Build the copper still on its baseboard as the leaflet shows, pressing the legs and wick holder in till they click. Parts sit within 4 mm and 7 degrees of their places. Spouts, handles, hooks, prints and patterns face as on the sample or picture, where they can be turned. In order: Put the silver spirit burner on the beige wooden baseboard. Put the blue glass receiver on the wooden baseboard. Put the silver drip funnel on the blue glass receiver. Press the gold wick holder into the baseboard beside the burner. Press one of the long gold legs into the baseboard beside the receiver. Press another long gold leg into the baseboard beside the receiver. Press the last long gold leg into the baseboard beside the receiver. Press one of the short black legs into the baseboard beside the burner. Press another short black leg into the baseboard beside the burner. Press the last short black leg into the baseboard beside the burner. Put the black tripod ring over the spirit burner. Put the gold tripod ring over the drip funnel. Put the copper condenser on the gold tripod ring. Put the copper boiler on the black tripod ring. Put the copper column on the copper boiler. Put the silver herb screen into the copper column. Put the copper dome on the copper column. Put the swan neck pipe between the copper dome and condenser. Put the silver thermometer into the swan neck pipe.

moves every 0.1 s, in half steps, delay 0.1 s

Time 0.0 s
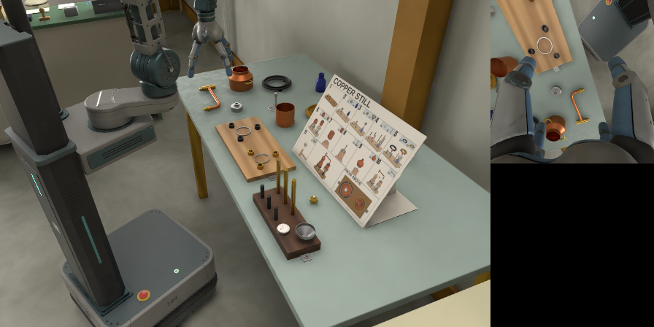C536 R463642590500600500430500571161t500407658i593500658m500593658r407500658e423553535

hold
R500494500
R500480500e500482500
R500466500e500464500
R500460500e500456502
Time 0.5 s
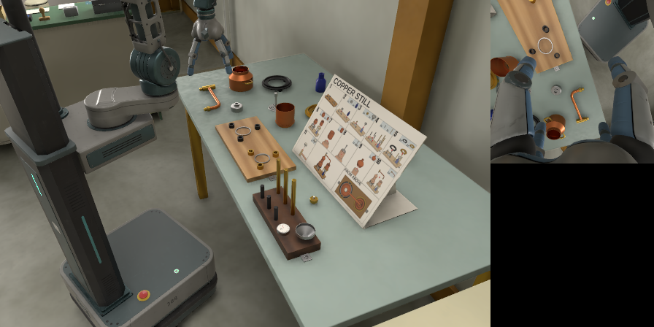C536 R463638590500600500430500571161t500407658i593500658m500593658r407500658e423549535

R500466500e500460502
R500478500e500474502
hold
hold
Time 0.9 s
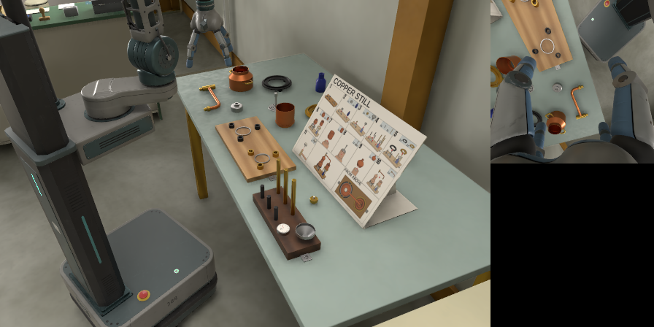C536 R463633590500600500430500571161t500407658i593500658m500593658r407500658e423543535

hold
hold
R512524514500502500500t500506500i494500500m500494500r506500500
R523552527500506500500t500512500i488500500m500488500r512500500
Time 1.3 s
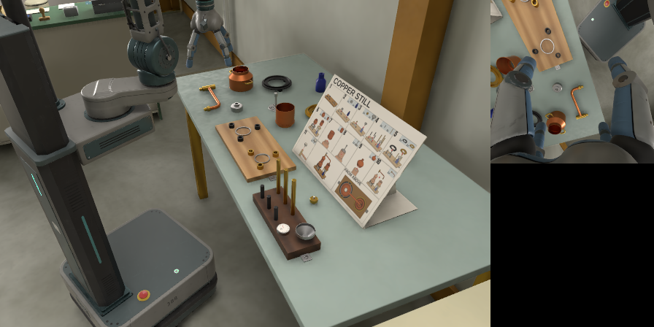C536 R463635591500600500430500572161t500408658i592500658m500592658r408500658e424543537

R532576540500508500500t500512500
R536584545500508500500t500511499i489500499m500489499r511500499
R538590546500510500500t500511500i489500500m500489500r511500500
R538592548501510498500t500511500i489500500m500489500r511500500
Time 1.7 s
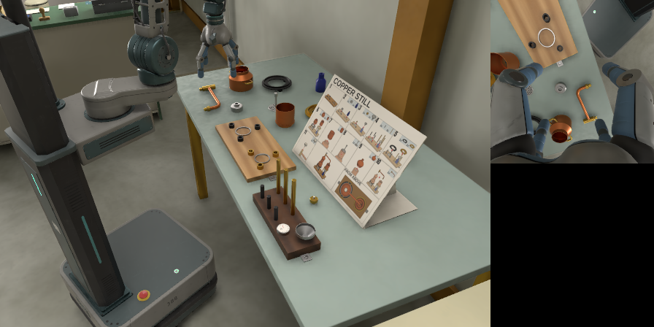C536 R471652600499600499435500576136t500423657i578500658m500578658r422500658e435545554

R538592546501510498500t500512500i488500500m500488500r512500500
R538590544501510498500t500511500i489500500m500489500r511500500
R535586543501510498500t500511500i489500500m500489500r511500500
R532580538501508498500t500512500i489500500m500489500r511500500
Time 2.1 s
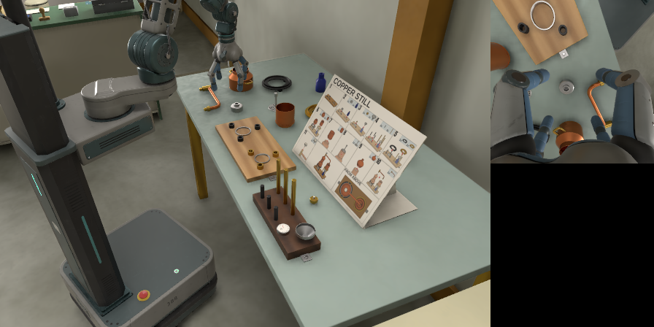C536 R478671610499600499441500581109t500437658i565500658m500565658r435500658e447554572

R521568528501506498500t500512500i489500500m500489500r511500500
R514554515t500512500i489500500m500489500r511500500
R506530507502502500500t500512500i488500500m500488500r512500500
Rt500510500i488500500m500488500r512500500
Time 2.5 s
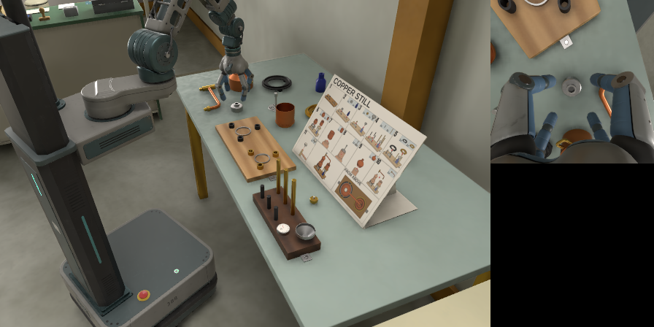C536 R482683614500600499443500582082t500452658i553500658m500553658r447500658e453561580

Rt500505500i489500500m500489500r511500500
Rt500503500i494500500m500494500r506500500
Rt500502499i497500499m500497499r503500499
R500508500t500506499i493500498m500493498r507500498
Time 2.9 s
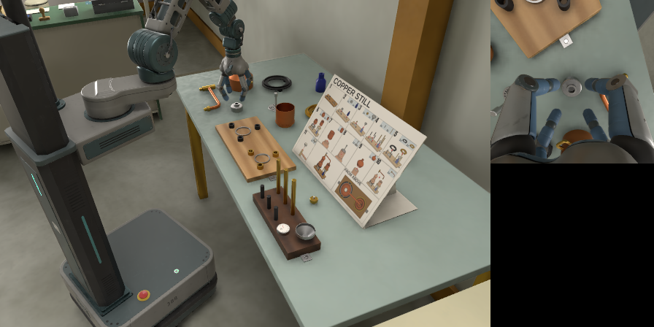C536 R482683614500600500443500582067t500458658i543500658m500543658r457500658e453561579

R500528498500500498500t500501500i498500500m500498500r502500500
R500544498
R500550500
R500546500
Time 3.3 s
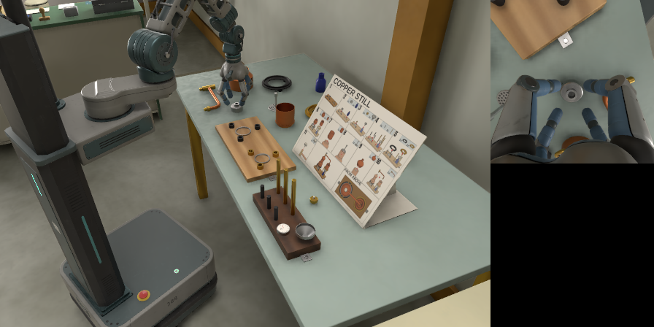C536 R482692614500600500443501582063t500459657i541500658m500541658r459500658e456566583

R500538500
R500526500
R500512498
hold
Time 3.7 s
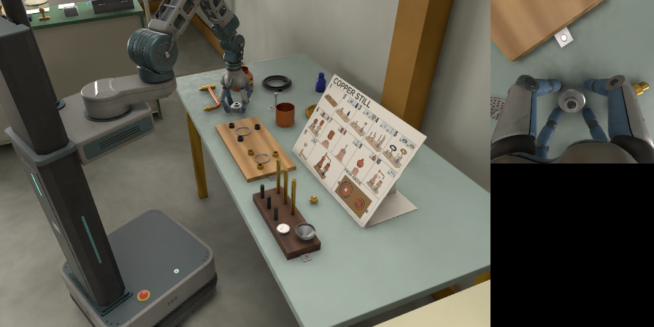C536 R482697614500600500443501582063t500459657i541500658m500541658r459500658e458569586

R500500500
hold
R500500500t500505500i494500500m500494500r506500500
hold
Rt500505500
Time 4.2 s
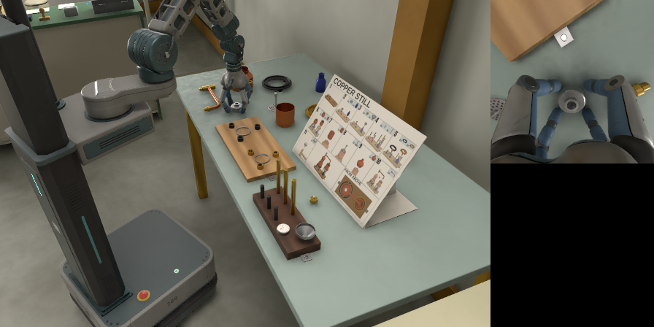C536 R482697614501600500443501582056t500462658i538500658m500538658r462500658e458570586

Rt500505500i494500500m500494500r506500500
Rt500505500i494500500m500494500r506500500
Rt500505500
Rt500505500i494500500m500494500r506500500
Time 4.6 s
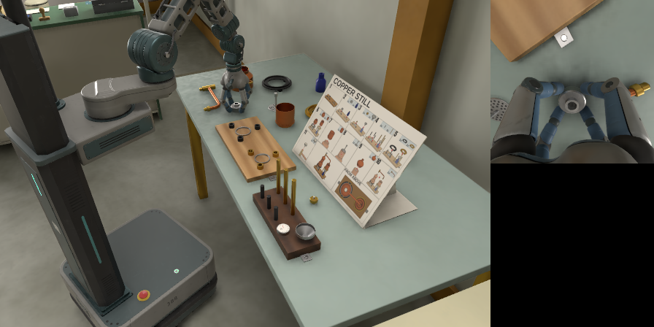C536 R482697614501600500443501582046t500468658i532500658m500532658r468500658e458569586

Rt500502499i496500498m500496498r504500498
Rt500508497i486500495m500487495r514500495
Rt500514494i478500490m500478490r522500490
Rt500516493i475500488m500475488r525500488
hold
Rm500476489
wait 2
R501470494
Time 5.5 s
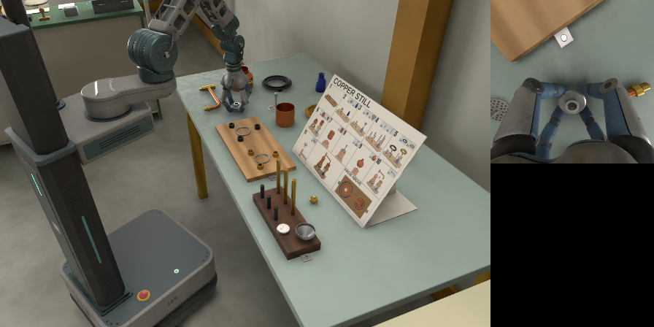C536 R482697614501600500443501582042t500469657i530500657m500530657r470500657e458570586

R504444481
R508440449
R511454417
R514472398
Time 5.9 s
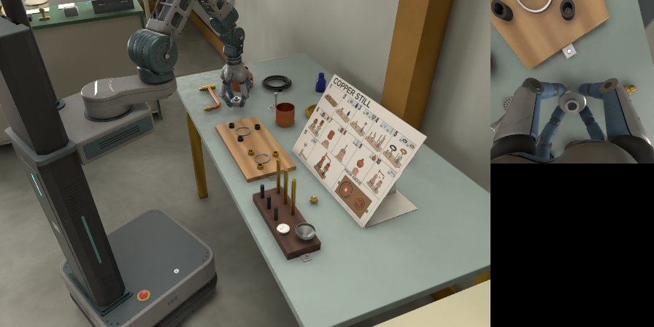C536 R483686604501600500443501582042t500469657i530500657m500530657r470500657e455560575

R515484393
R515492391
R513496394
R512500398
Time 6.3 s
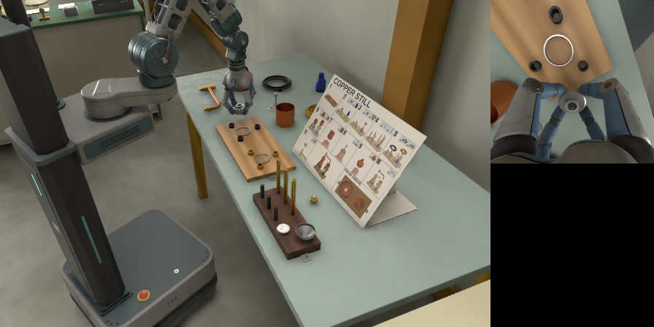C536 R486684581501600500443500582042t500469657i530500657m500530657r470500657e457556559

R513504410
R509518436
R505528462
R502520483
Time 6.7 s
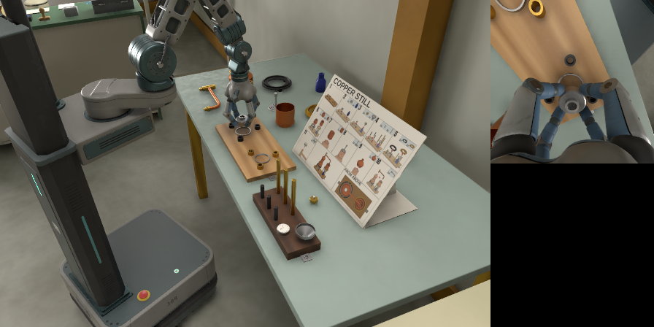C536 R488687566500600500443500582042t500469657i530500657m500530657r470500657e461557551

R501506496
hold
hold
hold
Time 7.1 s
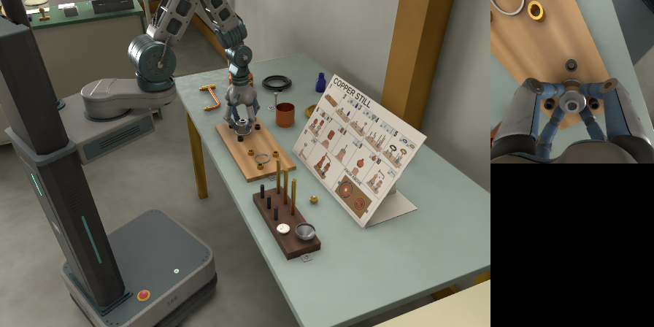C536 R488688566500600500443500582042t500469657i530500657m500530657r470500657e462557551

hold
R500512498
R501522496
R501524496
R500518498
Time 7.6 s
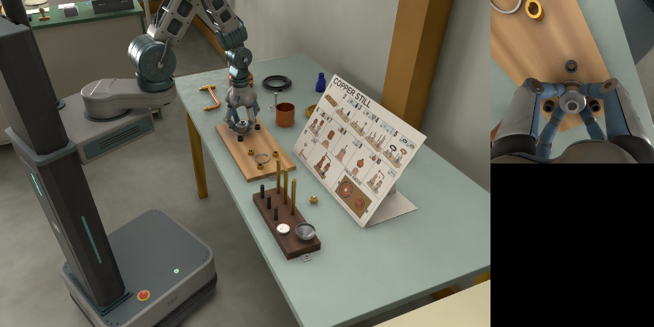C536 R489691565500600500443501582042t500469657i530500657m500530657r470500657e464560552

R500510500
hold
hold
R500492500
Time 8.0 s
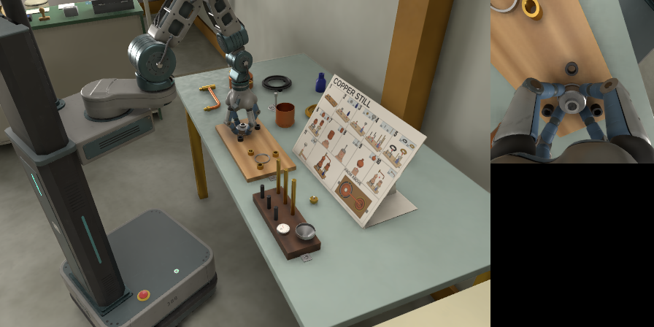C536 R488693565500600499443501582042t500469657i530500657m500530657r470500657e465560552

R500480500
R500474500
R498476500
R500486500
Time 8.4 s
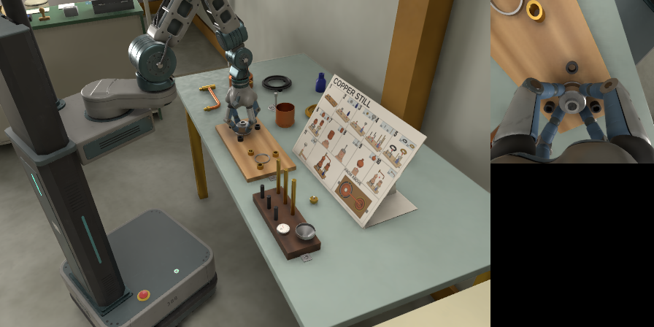C536 R488689565501600500443501582042t500469657i530500657m500530657r470500657e462557550

hold
hold
hold
R500510500500500498500
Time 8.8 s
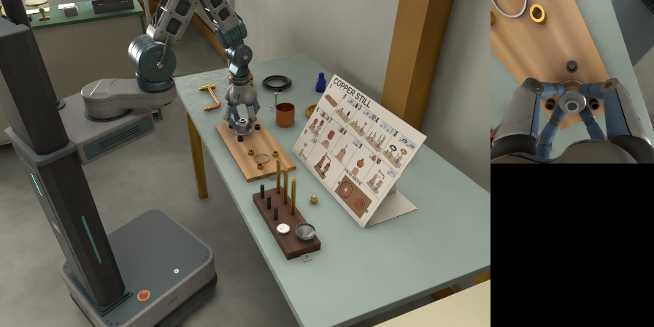C536 R489688565501600500443501582042t500469657i530500657m500530657r470500657e462557550

R500520500
R500522500
R500516500
R500512500
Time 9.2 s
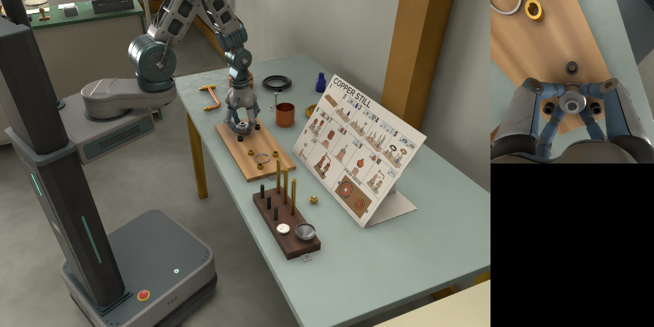C536 R489692565501600499443501582042t500469657i530500657m500530657r470500657e464560552

R500512500
hold
R500506500
hold
hold
